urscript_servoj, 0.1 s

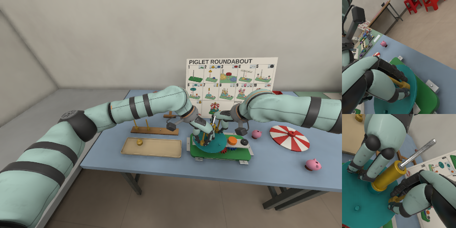R joints 103 62 -87 101 98 -48 31, 586 -90 77, 0 0 -100, 66 75 0, 10, tips 13 27 104, 20 47 105, 4 51 105. L joints 90 41 -64 90 124 -71 -12, 518 -31 78, -5 -4 -100, 7 100 -4, 11, tips 12 -26 105, 21 -49 106, 5 -51 105. Torso joints 137. Base. Head 11 26. Camera 229 17 470, 73 17 -67, 18 -98 -5
servoj([1.7966, 1.0773, -1.5230, 1.7684, 1.7121, -0.8337, 0.5365]) # right
rq_move(223) # right
set_thumb([0.013, 0.027, 0.104]) # right
set_index([0.020, 0.047, 0.105]) # right
set_middle([0.004, 0.051, 0.105]) # right
servoj([1.5755, 0.7136, -1.1146, 1.5692, 2.1628, -1.2438, -0.2077]) # left
rq_move(220) # left
set_thumb([0.012, -0.026, 0.105]) # left
set_index([0.021, -0.049, 0.106]) # left
set_middle([0.005, -0.051, 0.105]) # left
set_torso([0.137])
set_base([0.000, 0.000, 0.0000])
set_head([0.1895, 0.4568])

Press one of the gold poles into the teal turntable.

servoj([1.7960, 1.0769, -1.5228, 1.7664, 1.7132, -0.8337, 0.5341]) # right
rq_move(204) # right
set_thumb([0.013, 0.022, 0.104]) # right
set_index([0.021, 0.054, 0.105]) # right
set_middle([0.003, 0.056, 0.105]) # right
servoj([1.5752, 0.7131, -1.1146, 1.5677, 2.1630, -1.2440, -0.2086]) # left
rq_move(197) # left
set_thumb([0.012, -0.021, 0.105]) # left
set_index([0.020, -0.056, 0.106]) # left
set_middle([0.005, -0.057, 0.105]) # left
set_base([0.000, 0.000, -0.0003])
